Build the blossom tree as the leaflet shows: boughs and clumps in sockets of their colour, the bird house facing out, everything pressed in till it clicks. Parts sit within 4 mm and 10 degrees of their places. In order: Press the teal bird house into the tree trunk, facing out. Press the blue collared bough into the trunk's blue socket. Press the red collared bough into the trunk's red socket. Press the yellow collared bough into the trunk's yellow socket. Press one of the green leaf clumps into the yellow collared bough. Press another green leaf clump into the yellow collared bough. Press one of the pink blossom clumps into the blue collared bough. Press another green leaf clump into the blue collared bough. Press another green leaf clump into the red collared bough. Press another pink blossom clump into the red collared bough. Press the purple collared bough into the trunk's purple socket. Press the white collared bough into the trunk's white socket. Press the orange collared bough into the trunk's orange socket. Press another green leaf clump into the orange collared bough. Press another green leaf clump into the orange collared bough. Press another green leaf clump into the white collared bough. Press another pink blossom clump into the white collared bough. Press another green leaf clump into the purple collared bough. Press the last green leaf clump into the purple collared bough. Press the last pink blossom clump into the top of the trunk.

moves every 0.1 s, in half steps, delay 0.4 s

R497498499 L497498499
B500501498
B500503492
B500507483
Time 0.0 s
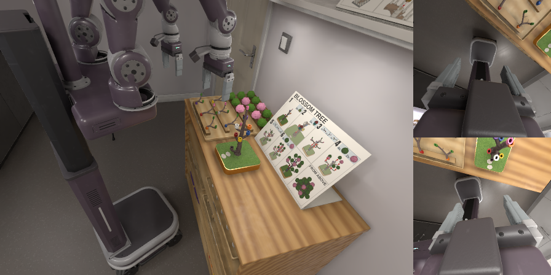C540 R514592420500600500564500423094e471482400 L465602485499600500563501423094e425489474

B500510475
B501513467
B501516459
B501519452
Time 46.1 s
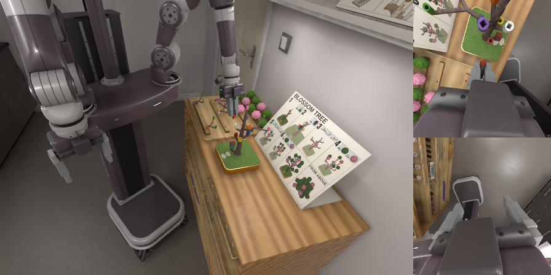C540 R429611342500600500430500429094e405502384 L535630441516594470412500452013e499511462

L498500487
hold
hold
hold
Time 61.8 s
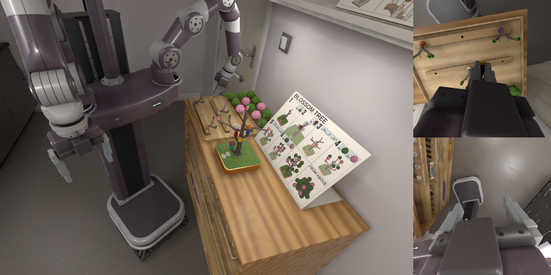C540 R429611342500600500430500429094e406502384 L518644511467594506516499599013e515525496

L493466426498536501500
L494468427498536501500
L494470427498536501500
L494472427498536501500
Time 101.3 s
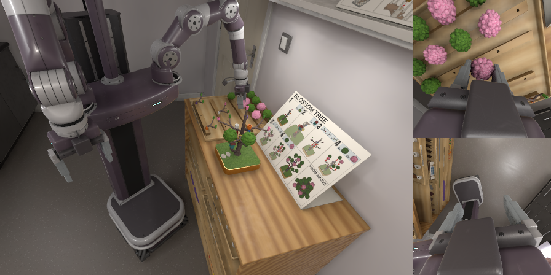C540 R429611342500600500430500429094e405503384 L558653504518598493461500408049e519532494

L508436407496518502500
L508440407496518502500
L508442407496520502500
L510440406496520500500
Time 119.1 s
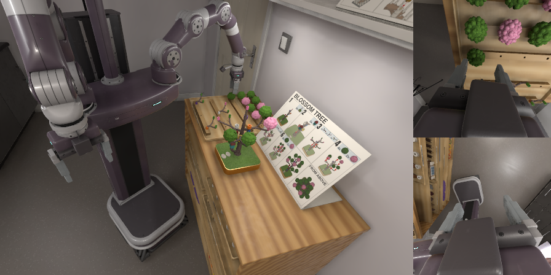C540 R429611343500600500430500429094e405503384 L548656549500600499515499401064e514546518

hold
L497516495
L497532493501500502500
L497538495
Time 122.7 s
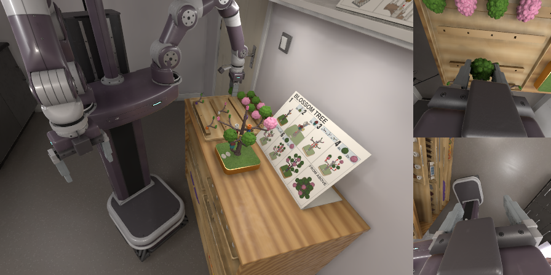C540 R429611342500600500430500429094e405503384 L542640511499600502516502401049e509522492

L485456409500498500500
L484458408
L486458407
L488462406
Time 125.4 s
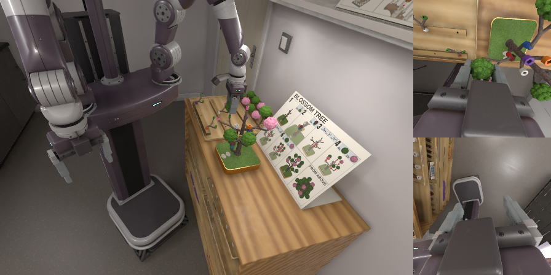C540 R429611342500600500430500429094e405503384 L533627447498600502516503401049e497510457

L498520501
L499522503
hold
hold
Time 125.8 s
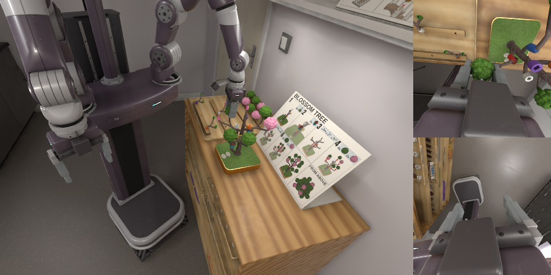C540 R429611342500600500430500429094e406502384 L532630447499600502516502401049e500512456

hold
L498508501
L498496501
L498494501
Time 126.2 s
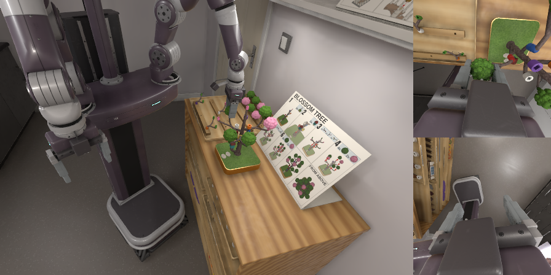C540 R428611342500600500430500429094e406503384 L532630447499600502516502401049e500513457

hold
hold
hold
L498494501501500502515
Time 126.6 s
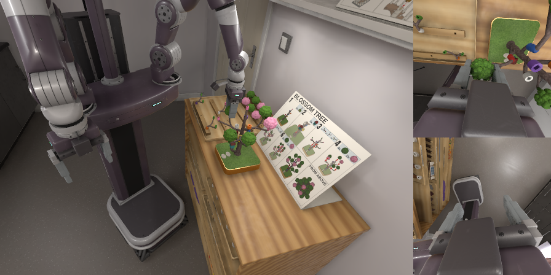C540 R429611342500600500430500429094e405503384 L533630447499600502516502401049e499512457

hold
L496496502
hold
L498496501
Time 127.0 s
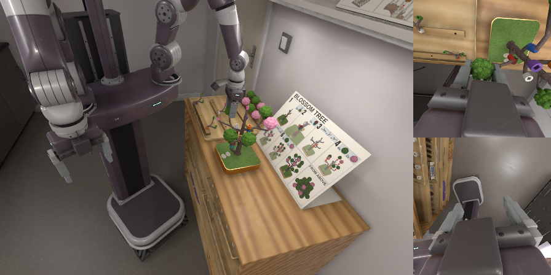C540 R429611342500600500430500429094e405503384 L533630447499600502516502401058e499512457

L498480501
L504462505499498498500
L529456524499492498500
L555460545501488497500
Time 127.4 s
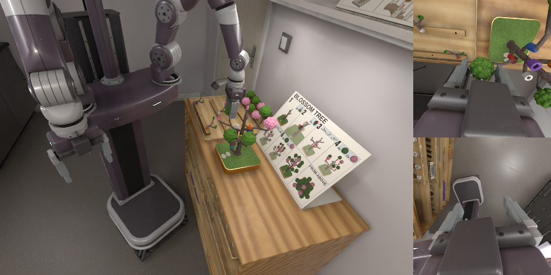C540 R429611342500600500430500429094e405503384 L532629447498600502516503401064e499512457

L568482563500484496500
L569506573502480495500
L564524578504480494500
L556534579503480492500
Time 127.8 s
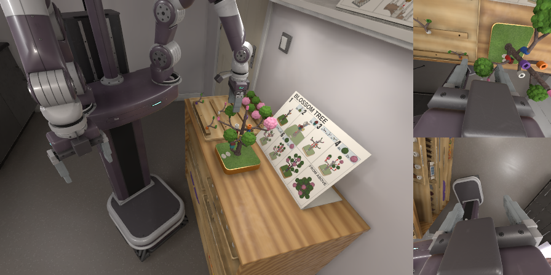C540 R429611342500600500430500429094e405503384 L539621452500600502521502402064e497509461

L551540582503478492500
L548544581503476492500
L547546579505476491500
L545548580505474493500
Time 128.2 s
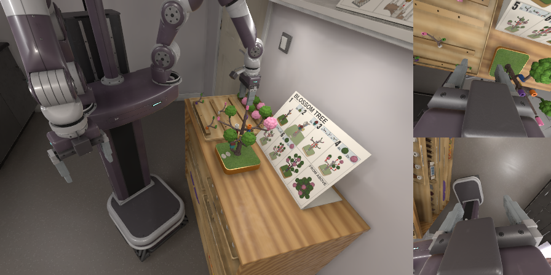C540 R429611342500600500430500429094e405503384 L554625468503600502535501406064e506514468

L546550582505474493500
L547548579505476491500
L549544578505476491500
L550544580507474492500
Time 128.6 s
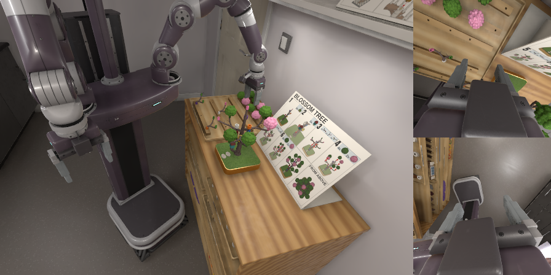C540 R429611342500600500430500429094e405503384 L565636485507600505552501415064e517524476

L552544579507474492500
L551542578505476493500
L549538574505478493500
L543534566505482493500
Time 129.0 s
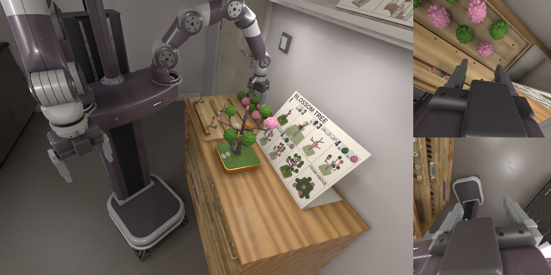C540 R429611342500600500430500429094e405503384 L576646502510599510568501426064e525537485

L532526551505488496500
L519516535505492496500
L506508517
hold
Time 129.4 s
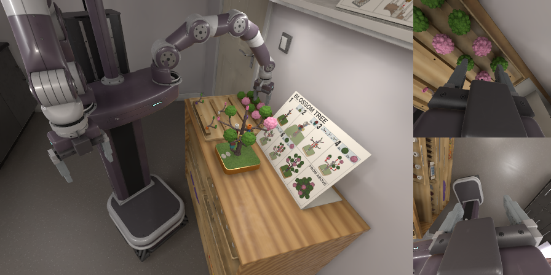C540 R429611342500600500430500429094e405503384 L588655518511598514579500439064e532552493

L498498501
L500498500
hold
L497502499
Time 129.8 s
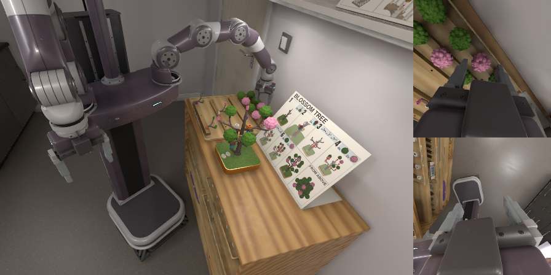C540 R429611342500600500430500429094e405503384 L590658523512598516581500442064e533557495

L497514499
L496528500501500502500
L498536501
L498538501
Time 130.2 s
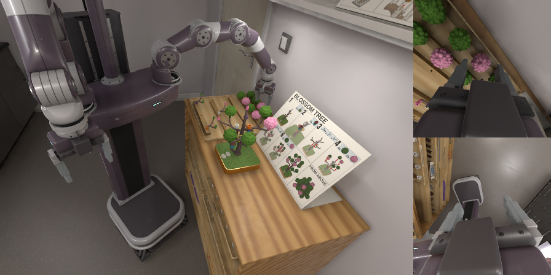C540 R429611342500600500430500429094e405503384 L591658523513598517581500441064e533557495

L497528499
L497516499
L497506499
hold
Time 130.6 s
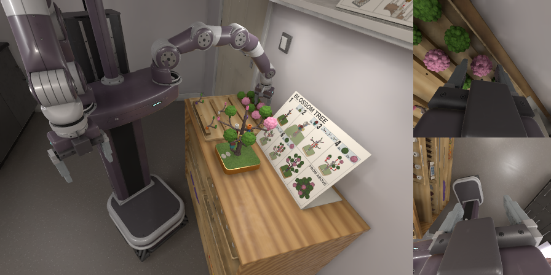C540 R429611342500600500430500429094e405503384 L591666523511598517581501441064e534564495

hold
L498498501500500500460
L498498501500500500460
L497498499500500500460
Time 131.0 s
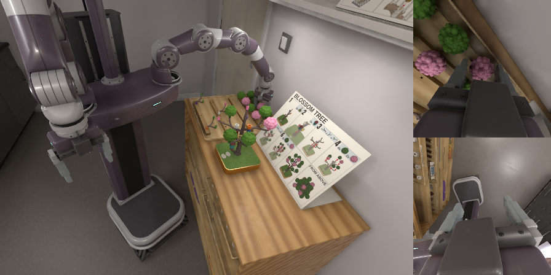C540 R429611342500600500430500429094e405503384 L590669523512598517581501441064e535566495

L497498499500500500490
L497498499500500500490
L497498499500500500490
hold
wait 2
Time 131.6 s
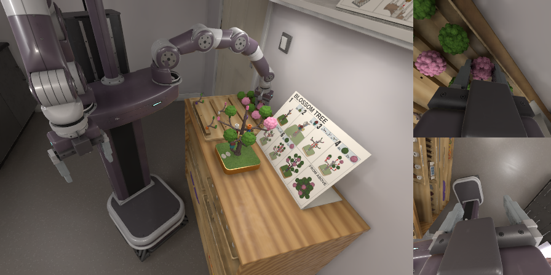C540 R429611342500600500430500429094e405503384 L590669523511598517581501441049e535566495

hold
L497476499
L494452496
L478432477500498500500
L461426457500496500500
L451428444498496501500
L445434438498496501500
Re500502500 L444436436498496501500e466414463
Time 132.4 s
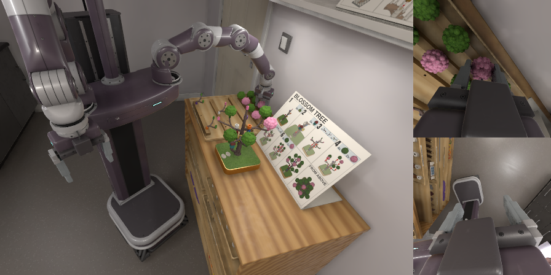C540 R429611342500600500430500429094e405503384 L590662522512598517581501442049e533556494

L444440436498494501500
L444442434497494499500
L441442433497494499500
L440442431498494501500
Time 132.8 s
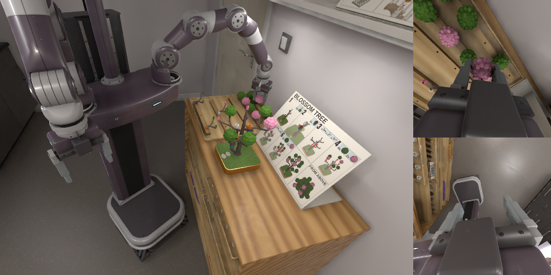C540 R429611342500600500430500429094e405503384 L579647510513598518583499444049e525536486

L442444430498494501500
L444446430498492501500
L444448430498492501500
L441452429496492502500
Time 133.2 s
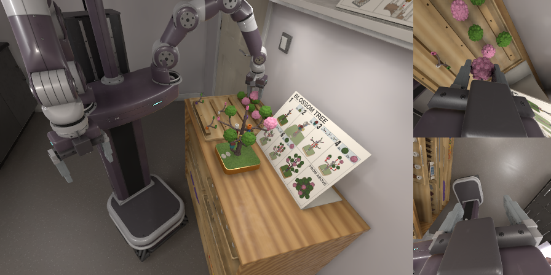C540 R429611342500600500430500429094e405503384 L567634495514598518585498448049e514521477

L440454427496492502500
L437458424498492501500
L438464421498492501500
L438470421496492502500
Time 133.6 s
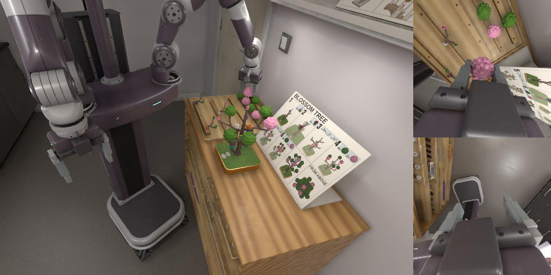C540 R429611342500600500430500429094e405503384 L554622480513597518588497452049e500511468

L437478420496492502500
L437488420496494502500
L437494420496494502500
L441502424496494502500
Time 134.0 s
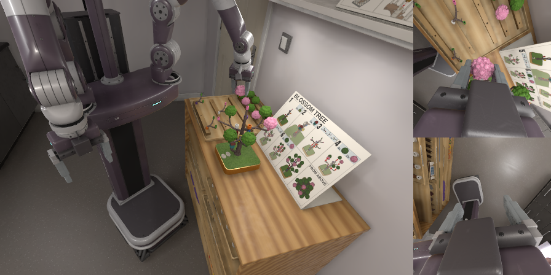C540 R429611342500600500430500429094e405503384 L541613463513597518591496458049e486505462

L446510430496494502500
L458510449
L471508467498498501500
L486504485499498503500
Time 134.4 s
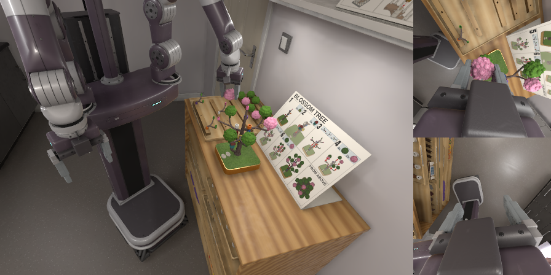C540 R429611342500600500430500429094e405503384 L527611446513597519593495462049e478503458

hold
hold
hold
hold
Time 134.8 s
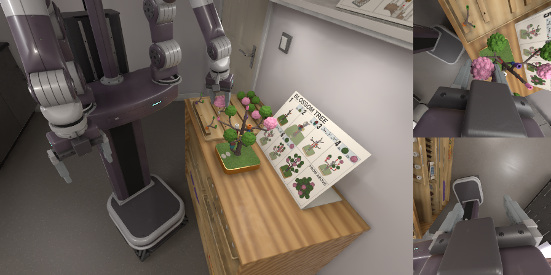C540 R429611342500600500430500429094e405503384 L519613437512598518593495465049e477504456

hold
hold
hold
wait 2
L503512505
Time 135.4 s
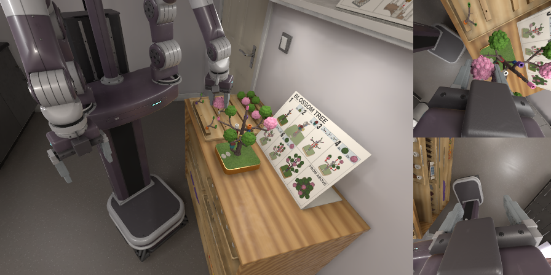C540 R429611342500600500430500429094e405503384 L519613436511598518594496465049e478504455

L505526511
L505534511
L503538507
L502532504
L501524502
L500518500
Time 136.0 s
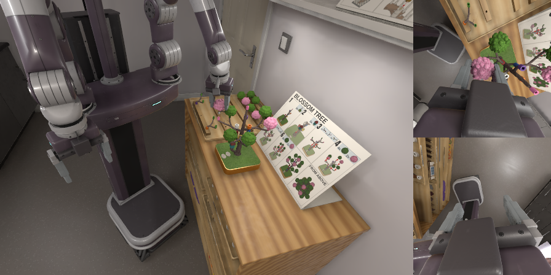C540 R429611342500600500430500429094e405503384 L520618438510598518594497465049e481506453

L498518501
L499520503
L501520502
L500518500
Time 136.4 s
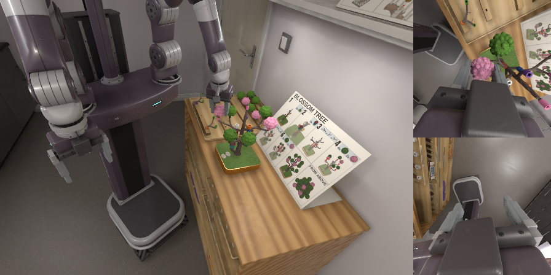C540 R429611342500600500430500429094e405503384 L520624438510598518594497465049e485509450

L501524502
hold
hold
L503524501498502501500
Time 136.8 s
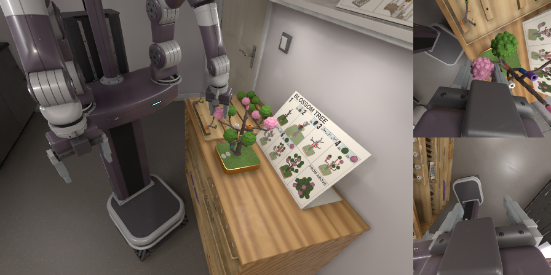C540 R429611342500600500430500429094e405503384 L520627438511598518594496465049e486510449

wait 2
L501510502
L498496501
L498494501
hold
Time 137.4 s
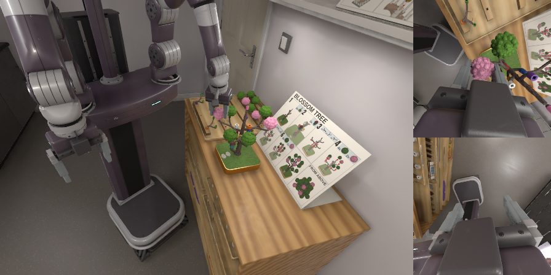C540 R428611342500600500430500429094e406503384 L520627438511598518594496465049e487510449

hold
hold
L498494501499500498515
hold
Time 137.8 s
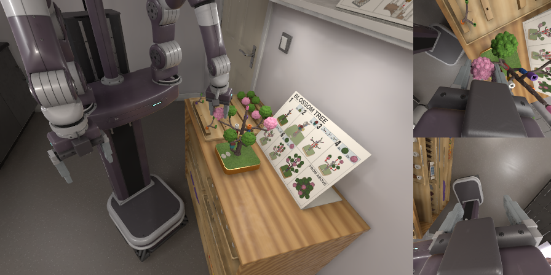C540 R429611342500600500430500429094e405503384 L520627438510598518594497465049e486510449

hold
hold
L498496501
L496480497
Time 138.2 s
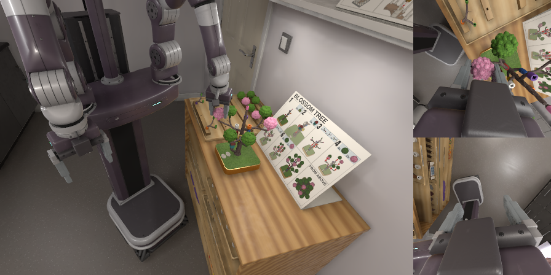C540 R429611342500600500430500429094e405503384 L520626438511598518594496465064e485510450

L496464502
L509456531499502503500
L523456566498504505500
L526470590495508507500
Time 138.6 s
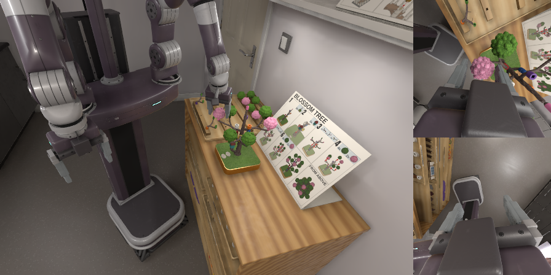C540 R429611342500600500430500429094e405503384 L520625438511598518594496465064e484509451

L522486600492512511496
L510498604491514513500
L500508605492516515491
L487518602492518515500
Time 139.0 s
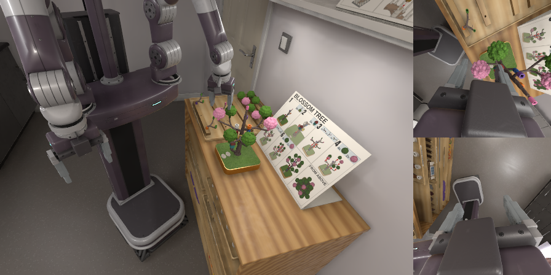C540 R429611342500600500430500429094e405503384 L523616447509598516593498463064e480504460

L478526602492520515491
L469532597491522513500
L460536593490524512491
L452542585492526511500
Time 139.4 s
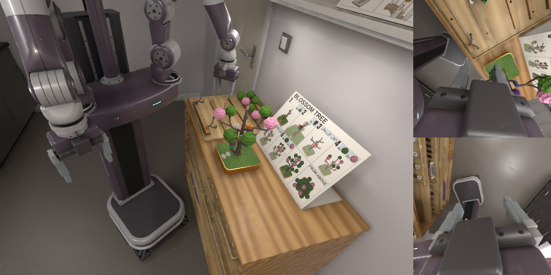C540 R429611342500600500430500429094e405503384 L525616466500600507589503454051e482503467

L448548581493528508494
L446552577493530503500
L442556573493532503500
L443560570495534503500
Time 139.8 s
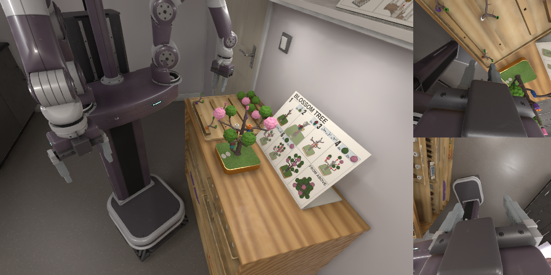C540 R429611342500600500430500429094e405503384 L518624490489599497577506437033e490508481

L444562567496534500500
L447566566497534499500
L451570564499534503500
L458570560500530504500
